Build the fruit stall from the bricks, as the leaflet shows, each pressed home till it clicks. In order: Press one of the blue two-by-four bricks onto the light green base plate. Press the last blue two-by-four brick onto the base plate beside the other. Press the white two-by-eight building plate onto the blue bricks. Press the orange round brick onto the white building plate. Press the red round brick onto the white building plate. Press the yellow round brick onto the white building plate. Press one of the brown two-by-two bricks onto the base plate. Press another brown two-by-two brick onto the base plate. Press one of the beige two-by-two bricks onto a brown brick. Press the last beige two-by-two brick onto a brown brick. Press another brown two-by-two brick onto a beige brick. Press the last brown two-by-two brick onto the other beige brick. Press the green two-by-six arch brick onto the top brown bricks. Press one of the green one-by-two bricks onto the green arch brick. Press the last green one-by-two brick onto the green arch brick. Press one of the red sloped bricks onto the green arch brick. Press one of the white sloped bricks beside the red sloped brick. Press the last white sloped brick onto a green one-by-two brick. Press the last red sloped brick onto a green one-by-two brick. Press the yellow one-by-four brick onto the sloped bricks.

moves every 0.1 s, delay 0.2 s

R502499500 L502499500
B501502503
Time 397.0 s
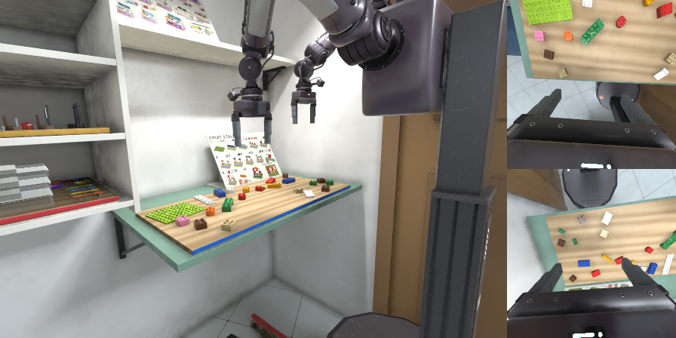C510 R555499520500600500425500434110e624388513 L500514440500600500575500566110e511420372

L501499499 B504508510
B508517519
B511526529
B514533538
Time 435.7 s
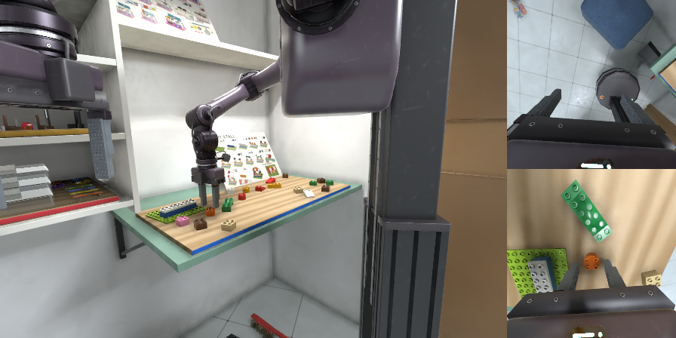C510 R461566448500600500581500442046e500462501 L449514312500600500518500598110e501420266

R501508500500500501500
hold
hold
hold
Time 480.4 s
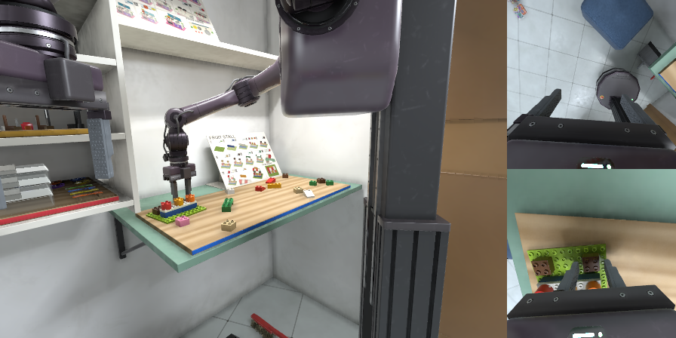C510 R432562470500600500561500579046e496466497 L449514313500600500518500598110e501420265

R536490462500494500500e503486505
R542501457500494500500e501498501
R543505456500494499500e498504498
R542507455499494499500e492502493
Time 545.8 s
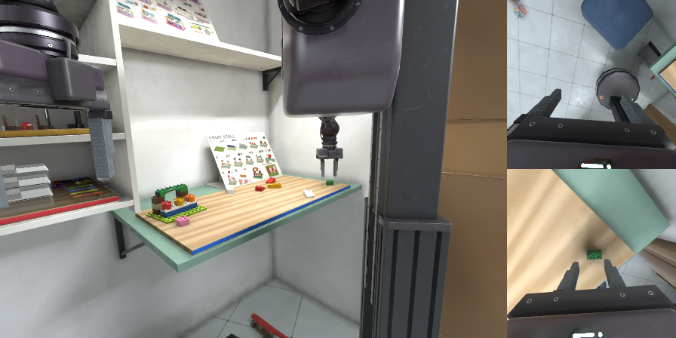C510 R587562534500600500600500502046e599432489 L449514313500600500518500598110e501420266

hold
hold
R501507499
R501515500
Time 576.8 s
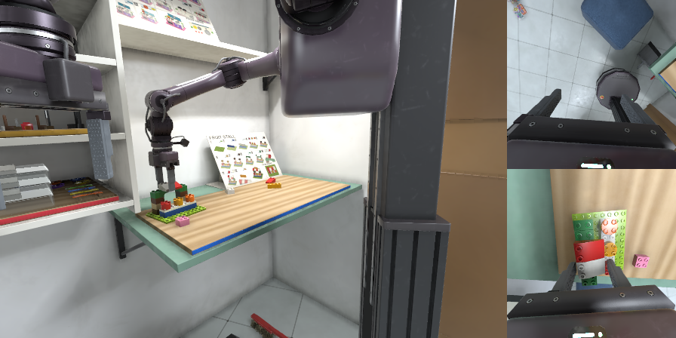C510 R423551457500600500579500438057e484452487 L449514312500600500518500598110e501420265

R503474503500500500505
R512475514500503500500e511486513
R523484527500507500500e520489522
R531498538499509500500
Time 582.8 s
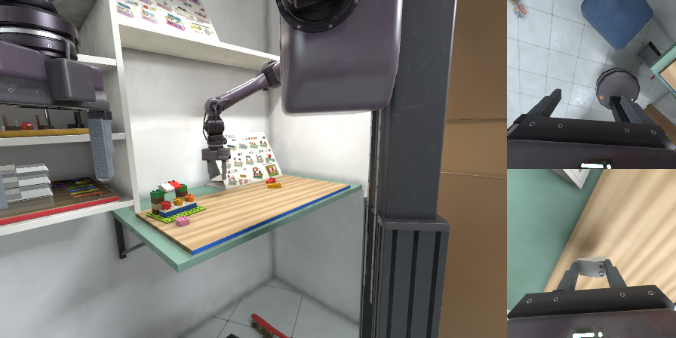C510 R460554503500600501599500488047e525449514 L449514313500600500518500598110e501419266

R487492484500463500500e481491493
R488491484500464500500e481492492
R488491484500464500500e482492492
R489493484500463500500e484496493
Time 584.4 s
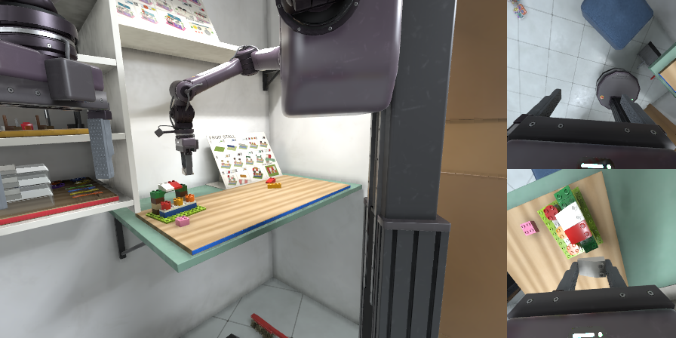C510 R437541474500600500444500583047e499438500 L449514313500600500518500598110e501420265

R497515494500486500500
R500518499
R502512501
hold
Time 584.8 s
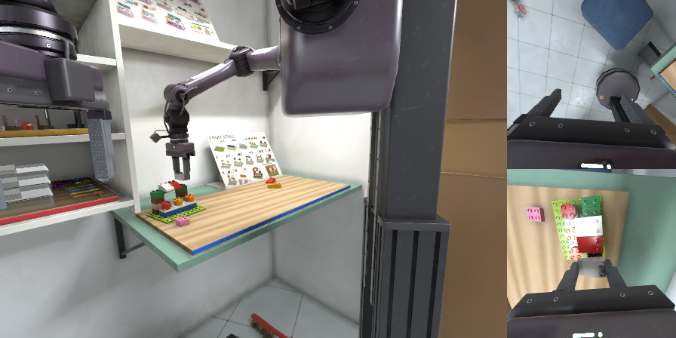C510 R433546470500600500422500562047e494440496 L449514312500600500518500598110e501420265

hold
hold
hold
hold
R501500501
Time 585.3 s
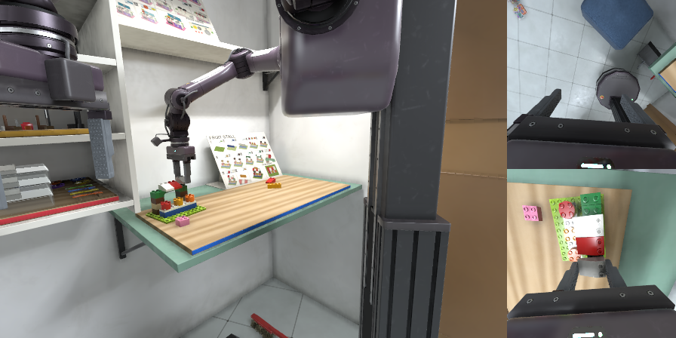C510 R434548470499600500422499562047e493441496 L449514312500600500518500598110e501420265

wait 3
R500501498
R498503496
R499504497
R500504500
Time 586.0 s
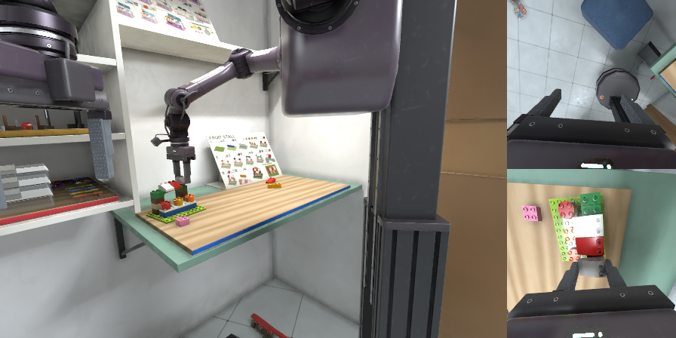C510 R433549470500600500422499562047e492442495 L449514313500600500518500598110e501420265

R501507501
R502509500
R502509501
hold
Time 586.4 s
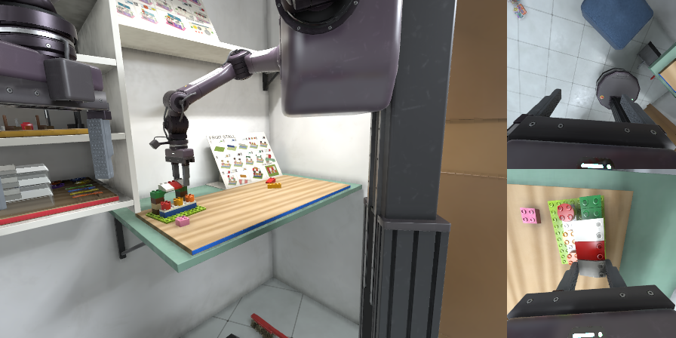C510 R433551469499600501422499562047e492443495 L449514312500600500518500598110e501420265

hold
R502503501
R502500501499500500510
R502499501
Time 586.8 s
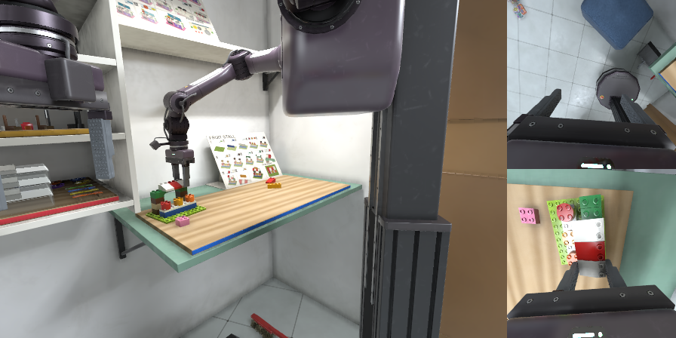C510 R433551469499600501422499562047e491443495 L449514312500600500518500598110e501420266

R502499501500500500500
R502499500
R501496500
R501485500
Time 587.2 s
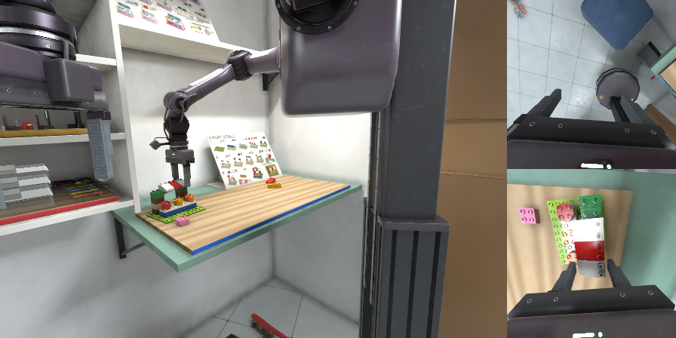C510 R433551469499600500422500562057e492443495 L449514313500600500518500598110e501420265

R502473501500502500505
R509474508500512500500
R516482516500523500500
R522493522500531500500
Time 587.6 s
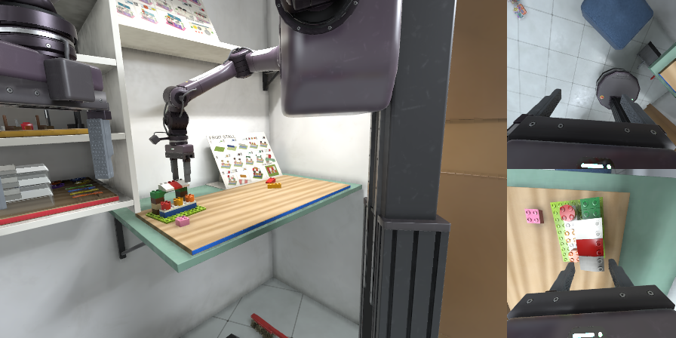C510 R433545469499600500423499563062e494440496 L449514312500600500518500598110e501420265

R524500524499535500500
R525504526499537500500e524504516
R525505526500538500500e522505513
R525505525500538500500
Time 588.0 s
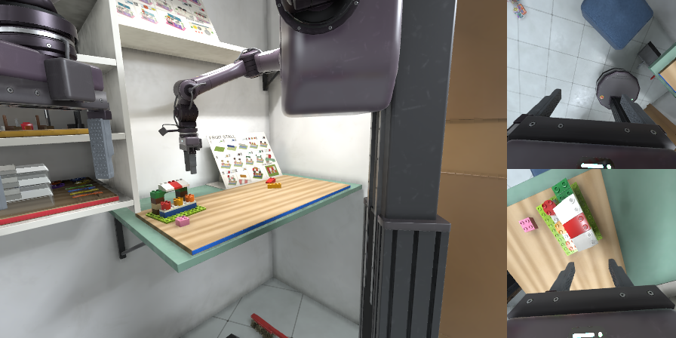C510 R441541478499600500457500590062e504441504 L449514312500600500518500598110e501420265

R526505524500537499500
R526505525500538499500
R525505525500538500500
R525506525500537500500
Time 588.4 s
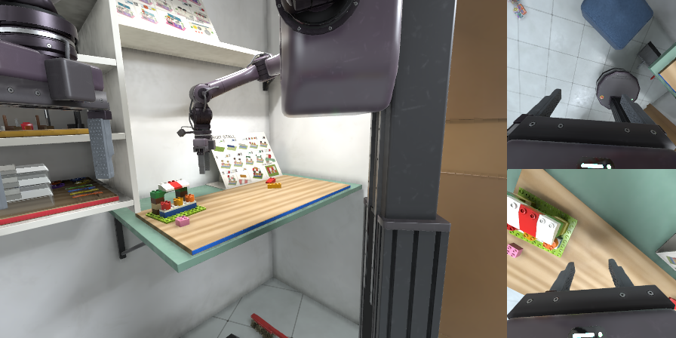C510 R454543490500600500522500598062e520444512 L449514313500600500518500598110e501420265

R525506525500537500500
R525505525500538500500
R525504524500538500500
R525505524500537500500
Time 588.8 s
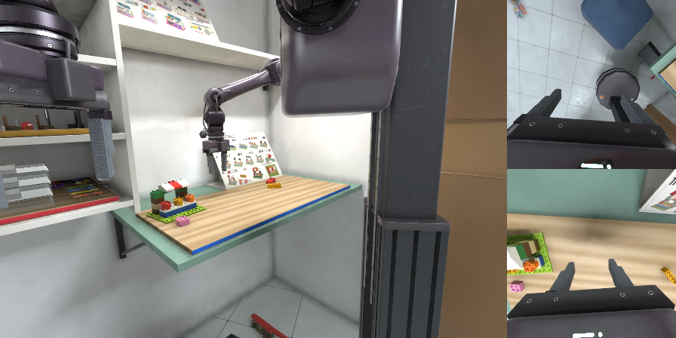C510 R463546500500600500567500574062e530447515 L449514313500600500518500598110e501420265

R525505525500537500500
R524505525500538500500
R524505524500538500500
R525505524500537499500
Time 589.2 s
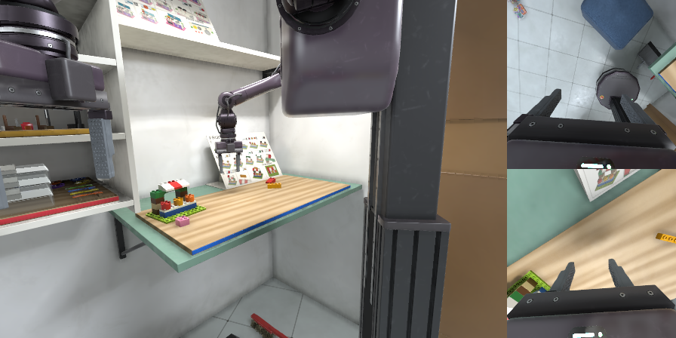C510 R474548512500600499597500525062e542450516 L449514313500600500518500598110e501420266

R525505524500537499500
R525505524501537500500
R525505524501538500500
R525504524500538500500
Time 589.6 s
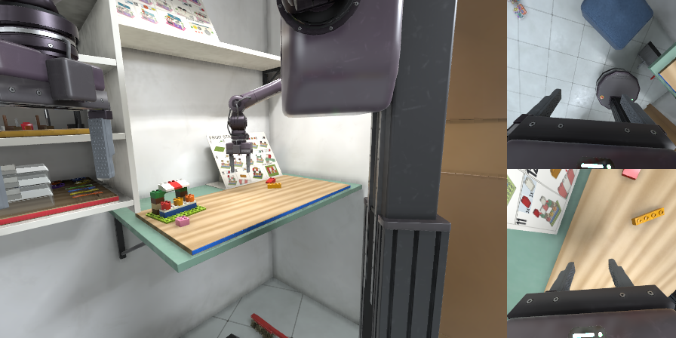C510 R485551523500600499595500467062e552452516 L449514313500600500518500598110e501420266

R525504524500537500500e515504496
R524505525500537500500e513506496
R524505524500537500500
R525505524500538500500
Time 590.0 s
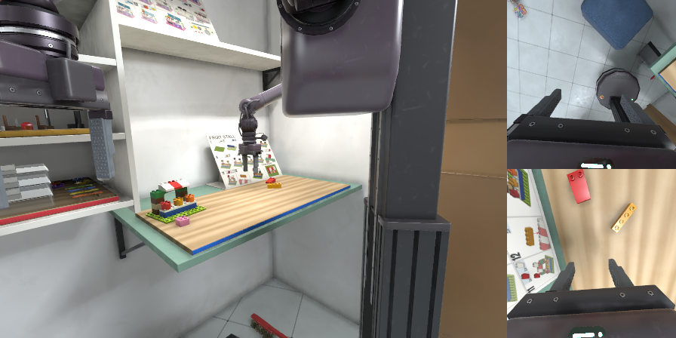C510 R496553534500600500561500420062e560453515 L449514313500600500518500598110e501420266

R525505524500538500500
R525504524500537500500
R524505524501537500500
R523507523501536500500
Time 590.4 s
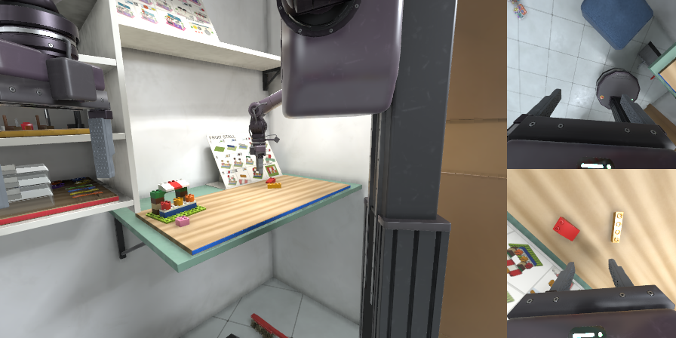C510 R508556546500600499499499400062e566454513 L449514313500600500518500598110e501420266

R521509520500532500500
R516512515500524500500
R510513509500515500500
R506508504500507500500
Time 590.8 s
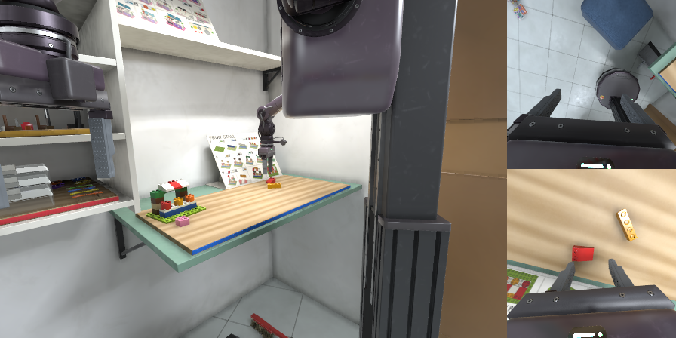C510 R518560556500600499450499414062e565454513 L449514313500600500518500598110e501420266

R502502500
hold
hold
hold
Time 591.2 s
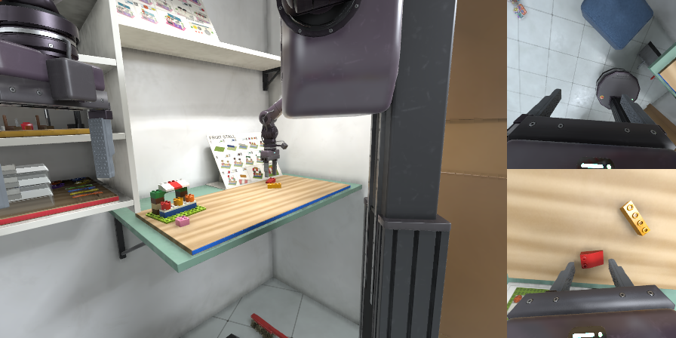C510 R520564558500600499441499419062e564454514 L449514313500600500518500598110e501420266

hold
R500499498
hold
R500499498
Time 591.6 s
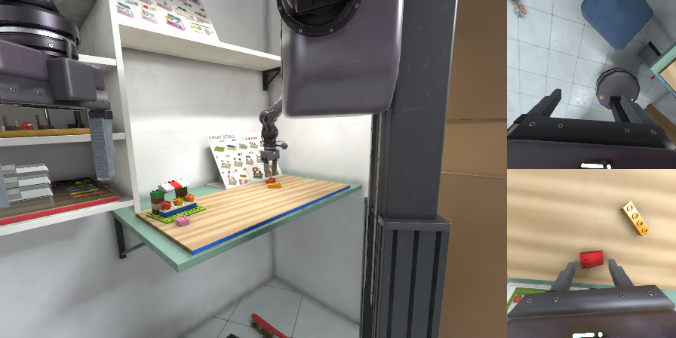C510 R520564558500600499442499419062e564454514 L449514313500600500518500598110e501420266

hold
hold
hold
R501508499501501500500e492496503
R501517499
